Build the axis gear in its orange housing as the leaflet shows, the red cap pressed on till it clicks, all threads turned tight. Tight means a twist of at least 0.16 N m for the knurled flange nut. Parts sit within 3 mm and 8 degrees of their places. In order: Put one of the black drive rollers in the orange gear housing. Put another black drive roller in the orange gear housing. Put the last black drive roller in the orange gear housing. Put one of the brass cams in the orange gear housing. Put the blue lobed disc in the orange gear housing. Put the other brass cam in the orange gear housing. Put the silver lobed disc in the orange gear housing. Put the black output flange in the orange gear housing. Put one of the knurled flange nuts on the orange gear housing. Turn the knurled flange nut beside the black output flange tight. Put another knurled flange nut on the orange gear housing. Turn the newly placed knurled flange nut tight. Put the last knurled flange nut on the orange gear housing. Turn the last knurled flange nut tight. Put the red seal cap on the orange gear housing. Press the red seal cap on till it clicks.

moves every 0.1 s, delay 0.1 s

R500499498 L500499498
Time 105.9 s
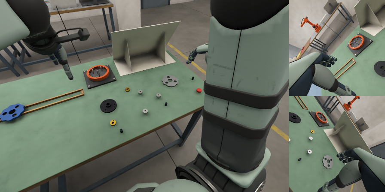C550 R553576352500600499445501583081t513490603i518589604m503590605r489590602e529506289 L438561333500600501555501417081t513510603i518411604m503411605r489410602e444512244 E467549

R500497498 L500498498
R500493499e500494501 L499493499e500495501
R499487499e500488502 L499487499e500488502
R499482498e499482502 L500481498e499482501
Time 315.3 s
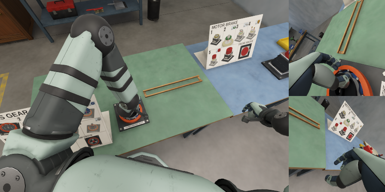C561 R612637303500600500537500593020t512516604i513562605m505536562r492534555e600522256 L488659327501600501480501402036t525484604i520436605m506436606r492466555e469546315 E512560

L489500511t490510501
L496500514t488502500
L503500513t488494500
L510499510t489487500
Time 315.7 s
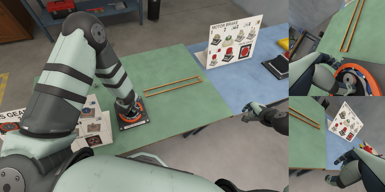C560 R612636303500600500537500593020t512516604i513562605m505536562r492534555e601522256 L487659330500600500480500402053t514502604i520436605m506436606r492466555e467546316 E512560

L514499506t492483500
L515499500t499482500
L513499493t507481500
L509499488t512485500
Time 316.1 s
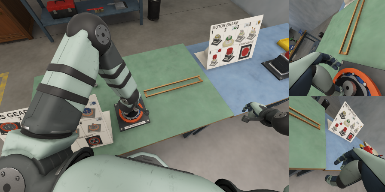C561 R613636303500600500537500593020t512516604i513562605m505536562r492534555e602522255 L491659331499600501479501402041t496489602i520436605m506436606r492466555e469546315 E512560

L504499485t517492501
L497500485t516501502
L491501488t514509504
L489502491t510515504
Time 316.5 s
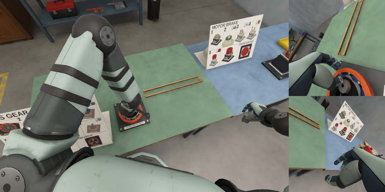C561 R612637303500600500537500593020t512516604i513562605m505536562r492534555e601522255 L491659327500600501479501402019t511467600i520436605m506436606r492466555e471546314 E512560

Lt507521505
Lt504526505
Lt501531505
Lt499535505
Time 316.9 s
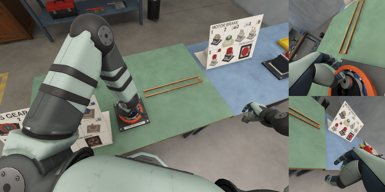C561 R612637302500600500537500593020t512516604i513562605m505536562r492534555e601522254 L489658327500600502480502402017t519466600i520436605m506436606r492466555e471546314 E512560

Lt497538504
Lt495540502
Lt492534498
L497498499t492506499
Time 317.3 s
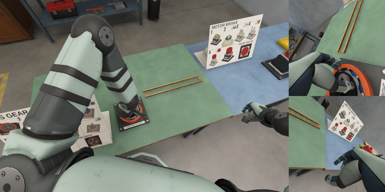C561 R612636303500600500537500593020t512516604i513562605m505536562r492534555e601522256 L489659326500600501480501402056t517505604i520436605m506436606r492466555e471547315 E512560

L499494500t495486501
L501492500t496479502
L501491499
L499490499t500491500
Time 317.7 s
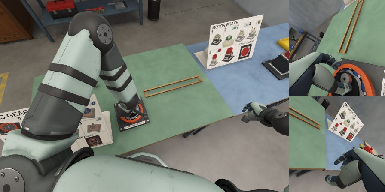C561 R612637303500600500537500593020t512516604i513562605m505536562r492534555e601522255 L489656325500600501480501402042t512490605i520436605m506436606r492466555e471544314 E512560

L498490499
L498493499
hold
hold
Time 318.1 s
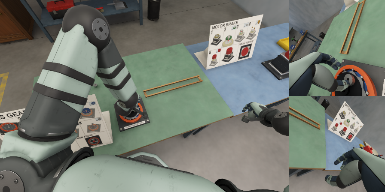C561 R612636303500600500537500593020t512516604i513562605m505536562r492534555e601522255 L489654326500600501480501402038t513486605i520436605m506436606r492466555e470541313 E512560

hold
hold
hold
L500500498
hold
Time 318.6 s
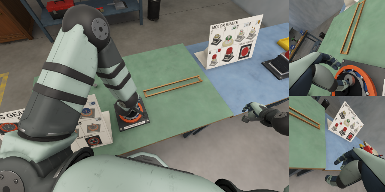C561 R612637303500600500537500593020t512516604i513562605m505536562r492534555e601522255 L489654326500600501480501402038t513486605i520436605m506436606r492466555e470541313 E512560

hold
L498500499
L497502493
L496505488
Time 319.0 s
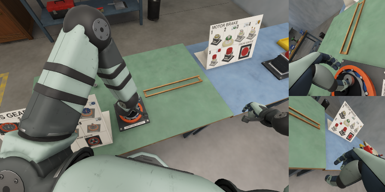C561 R612637303500600500537500593020t512516604i513562605m505536562r492534555e601522255 L489654325500600501480501402038t513486605i520436605m506436606r492466555e471542313 E512560

L497508490
L498510495
L499510499
L499509499
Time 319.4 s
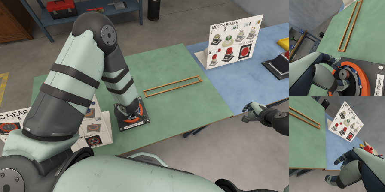C561 R612637303500600500537500593020t512516604i513562605m505536562r492534555e601522256 L488657322500600501480501402038t513486605i520436605m506436606r492466555e473545313 E512560

L499506499
hold
hold
hold
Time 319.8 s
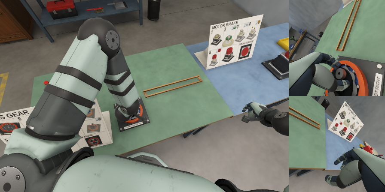C561 R612637303500600500537500593020t512516604i513562605m505536562r492534555e601522255 L488660322500600501480501402038t513486605i520436605m506436606r492466555e474548314 E512560

L496499509
L494498519
L494498520
L497499516
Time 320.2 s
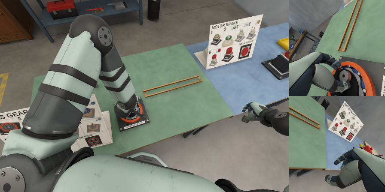C561 R612636303500600500537500593020t512516604i513562605m505536562r492534555e601522256 L487659328500600500480500402044t512492605i520436605m506436606r492466555e468546316 E512560

L504499513t501493499
L510499510t502491499
L514499505t504491499
L515499499t507492500
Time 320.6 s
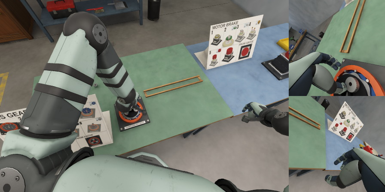C561 R612636303500600500537500593020t512516604i513562605m505536562r492534555e601522255 L489659332500600501480501402037t507485604i520436605m506436606r492466555e468546315 E512560

L513500491t508496500
L508500486t508501501
L502500484t506504501
L495500486t502506501
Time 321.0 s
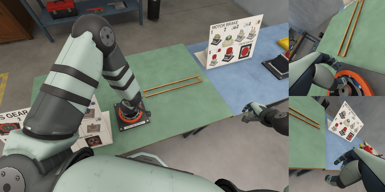C561 R612637303500600500537500593020t512516604i513562605m505536562r492534555e601522255 L492659328500600501480501402031t517479604i520436605m506436606r492466555e472546314 E512560

L489501490t500507501
L487501495t498506501
L486501500t495507501
L486500505t493505500
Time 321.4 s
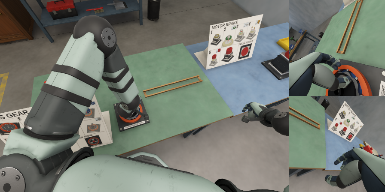C561 R612637303500600500537500593020t512516604i513562605m505536562r492534555e600522255 L489660326501600501480501402037t522485605i520436605m506436606r492466555e472547314 E512560

L489500510t492502500
L494500514t491497500e485498504
L501499515t490492500
L508499513t492487499
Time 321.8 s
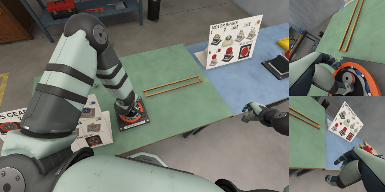C560 R612636303500600500537500593020t512516604i513562605m505536562r492534555e601522256 L487660330500600500480500402050t514498605i520436605m506436606r492466555e467546316 E512560

L513499507t497485499
L515499500t503486499
L513499493t507490500
L510499487t509495501
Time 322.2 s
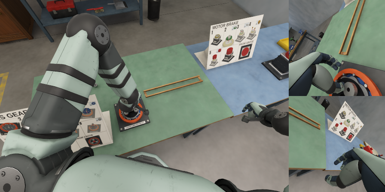C561 R612637303500600500537500593020t512516604i513562605m505536562r492534555e601522255 L491660331500600501480501402033t504481603i520436605m506436606r492466555e468546315 E512560

L504500484t509501501
L498500482t508506502
L491501484t507511502
L485501487t503514503
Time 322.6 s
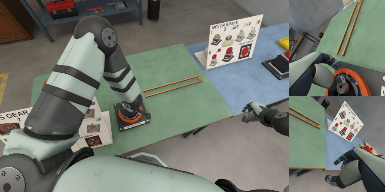C561 R612637303500600500537500593020t512516604i513562605m505536562r492534555e600522255 L491659326501600501480501402024t518472602i520436605m506436606r492466555e472547314 E512560

L485502487t498518503
L488502486499498501500t494522503
L491503488498486501500t489527503e509514501
L497500495500473500500t491514500e519516497
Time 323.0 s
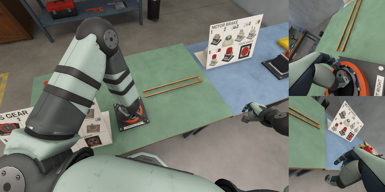C561 R612636303500600500537500593020t512516604i513562605m505536562r492534555e601522255 L488660322500600500487500401041t516489605i520436605m506436606r492466555e474549314 E512560

L500500500501463500500t496499500e526514493
L502500501501458501500t499493500
L501499500500455501500t500492500
L499499499500454500500
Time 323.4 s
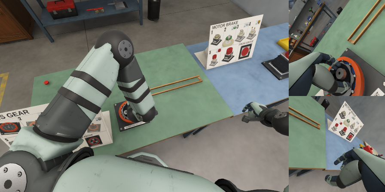C561 R612637303500600500537500593020t512516604i513562605m505536562r492534555e601522255 L488660322500600500536500407041t513489605i520436605m506436606r492466555e482553312 E512560

L498500499501455500500
L498500499501455500500
L499500499500465500500
L500499499499482500500
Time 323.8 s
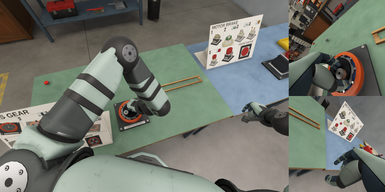C561 R612636303500600500537500593020t512516604i513562605m505536562r492534555e601522255 L488660322500600501585500447038t513486605i520436605m506436606r492466555e485557312 E512560

hold
hold
L498500499
hold
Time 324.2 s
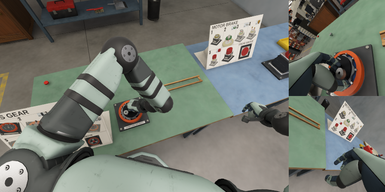C561 R612636303500600500537500593020t512516604i513562605m505536562r492534555e601522255 L488660322500600500589500455038t513486605i520436605m506436606r492466555e484557312 E512560

hold
L498500500
hold
hold
hold
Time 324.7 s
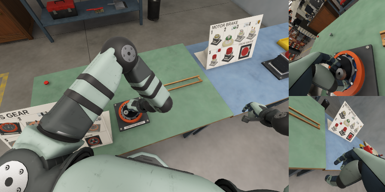C561 R612636303500600500537500593020t512516604i513562605m505536562r492534555e601522255 L488660322500600500589500455038t513486605i520436605m506436606r492466555e484558312 E512560

Lt500497500i500502501m500504500
Lt500495500i500504501m500506500
Lm500503500
Lt500495500i500506500m500500499
Lt500496500i500506500
Lt500496500i500507500
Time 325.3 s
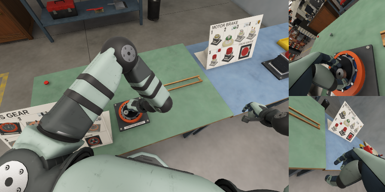C561 R612636303500600500537500593020t512516604i513562605m505536562r492534555e601522255 L488660322500600500589500455029t513481605i520441606m506438605r492466555e484557312 E512560

Lt500495500i500506500
Lt500495500i500507500
Lt500498500i500502499
Lt500494498i499505498m499503499
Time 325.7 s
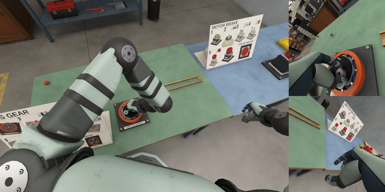C561 R612637303500600500537500593020t512516604i513562605m505536562r492534555e601522255 L488660322500600500589500455023t513478605i520447606m506437605r492466555e484557312 E512560

Lt501488496i499507497m499506499r500500498
Lt502482494i498510497m499508498
L498500499501511500500r500500497
L497500499501532500500t502483494i498511496m500504498
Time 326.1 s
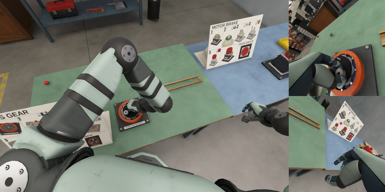C561 R612637303500600500537500593020t512516604i513562605m505536562r492534555e600522255 L488660322500600501587500450017t513475604i520447605m505444604r492466553e484557312 E512560

L496499499500547500500m500503499r500500498
L496499499500553500500t501482494i499512496m500504499r500500498e493492502
L496499499500554500500t498483495r500500498e481496509
L496499498500555500500t495483495r500500498
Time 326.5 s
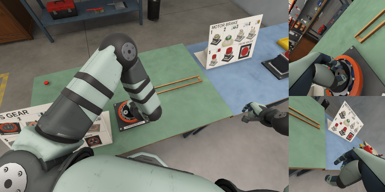C561 R612637303500600500537500593020t512516604i513562605m505536562r492534555e600522256 L488660323500600501543500410013t518473603i520449605m504445603r492466551e483554311 E512560

L495499498500548500500e472486509
L494499498500536500500t492487495i498508497m501504499r500499498e477481504
L493499499500530501500t495486494i498509497m500505499e480480501
L493499500501527501500e472484504
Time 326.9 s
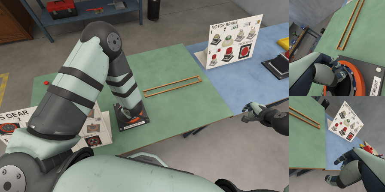C561 R612637303500600500537500593020t512516604i513562605m505536562r492534555e600522255 L488660322500600500477500403005t521467602i520453604m505444604r492466549e472548314 E512560

L493498500501526500500e460490508
L493498500500526500500t493490496i498508497m500506498r500499499e454495509
L493498501500526500500
L493498502501527500500
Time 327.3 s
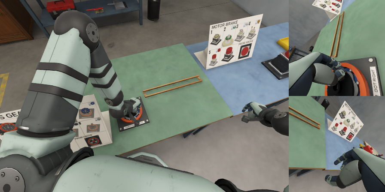C561 R611637303500600500537500593020t512516604i513562605m505536562r492534555e600522255 L488660321500600500448500415001t523462600i520453604m504445604r492465548e461546317 E512560

L493498502501524500500t492493497i498510497m500506498r500499499
L493498502501514500500
hold
Lt492495498i497510496m500506498
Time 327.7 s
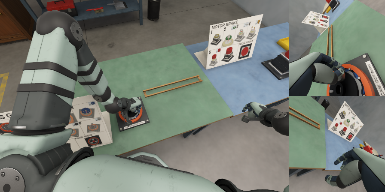C561 R612636303500600500537500593020t512516604i513562605m505536562r492534555e600522255 L489660321501600500427500431000t523459599i521453605m504446604r492464547e451546318 E512560

Li497510496
Lt495496499
Lt494504502i499502499m501501500r500501503
Lt492517505i501491500m501495501r500501505
Lt491524505i500488500m501491501r500502507
L493500502t490527505i500487500m500491501r500502506
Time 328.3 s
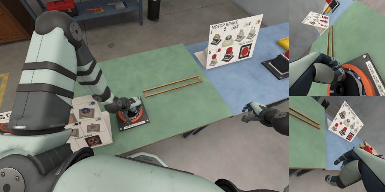C561 R612637303500600500537500593020t512516604i513562605m505536562r492534555e600522256 L489660322501600500427501431001t524460600i520449605m505444605r492465550e450546318 E512560

Lt488531504m500495500r500501504
Lt486532504
Lt484534503
Lt482536502
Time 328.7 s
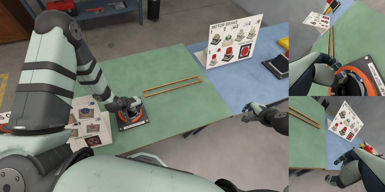C561 R611637303500600500537500593020t512516604i513562605m505536562r492534555e600522255 L487660322500600501428500431034t516485604i520438605m505438605r492466555e449546318 E512560

Lt490511499
Lt501492500
Lt503486501
Lt504486500
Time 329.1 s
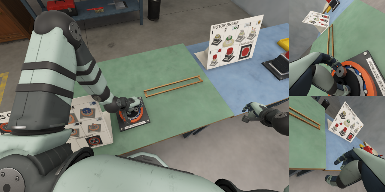C561 R612636303500600500537500593020t512516604i513562605m505536562r492534555e601522255 L488660322500600501428500431043t509493604i520438605m505438605r492466555e451546318 E512560

Lt503493500
hold
hold
L499497499
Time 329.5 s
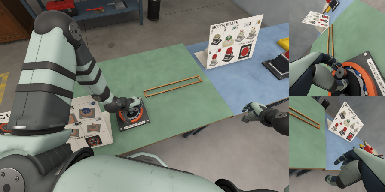C561 R612636303500600500537500593020t512516604i513562605m505536562r492534555e601522255 L488660322500600501427500431033t513484604i520438605m505438605r492466555e451546318 E512560

L499490499
L501482502
L505478511500497500500
L510479523500493500500
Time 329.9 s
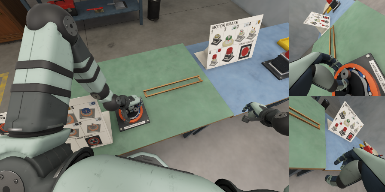C561 R612636303500600500537500593020t512516604i513562605m505536562r492534555e601522255 L488655323500600501428500431033t513484604i520438605m505438605r492466555e450542316 E512560

L514485539500490500500
L511493550500490500500
L498498556
L483501557
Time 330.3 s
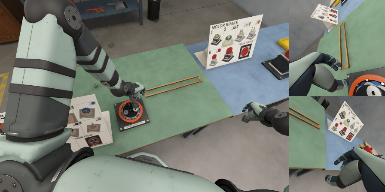C561 R612636303500600500537500593020t512516604i513562605m505536562r492534555e601522256 L493650341500600501437500422033t513484604i520438605m505438605r492466555e456535313 E512560

L472502556500502500500
L468503554500504500500
L467503553501505500500
L465504549501505500500
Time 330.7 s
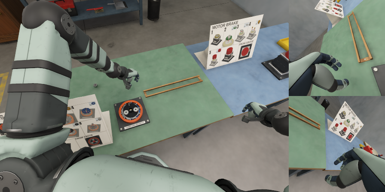C561 R612636303500600500537500593020t512516604i513562605m505536562r492534555e601522255 L481651366500600500434500425033t513484604i520438605m505438605r492466555e448543317 E512560

L458505543501504499500
L450506534500503499500
L442506521500503500500
L440506507
